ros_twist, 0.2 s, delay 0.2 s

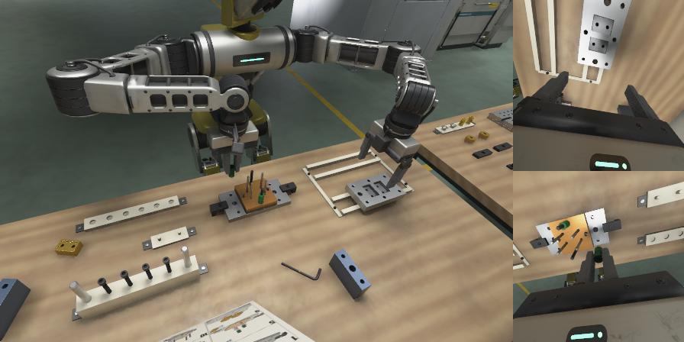R 352 -153 145, 0 -1 -100, -2 -100 1, 15. L 500 200 158, 0 0 -100, 100 -3 0, 104. Base. Camera 813 -338 627, -62 35 -70, 42 90 8

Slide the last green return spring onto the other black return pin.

right_twist: {linear: {x: -0.026, y: 0.094, z: -0.046}, angular: {x: 0.00, y: 0.00, z: 0.00}}
right_gripper: {position: 0.000}
left_twist: {linear: {x: 0.000, y: 0.000, z: 0.000}, angular: {x: 0.00, y: 0.00, z: 0.00}}
left_gripper: {position: 0.104}
cmd_vel: {linear: {x: 0.000, y: 0.000}, angular: {z: 0.00}}
